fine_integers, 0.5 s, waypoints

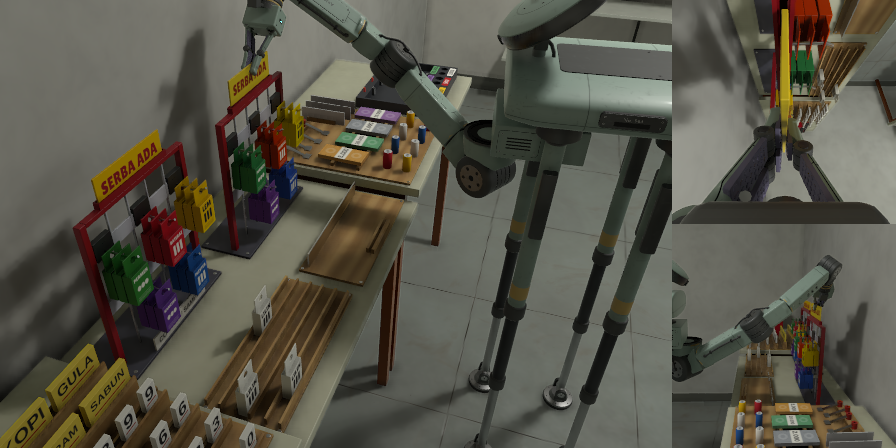R 792 63 1184, 8 71 -70, -99 12 0, 3. Base. Camera 284 1343 1729, 19 -78 -59, -97 -23 0
79244,6268,118408,-16360,18435,6832,273,0,0,0

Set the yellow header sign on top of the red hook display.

79267,6174,117108,-16381,18463,6782,50,-11,29,1
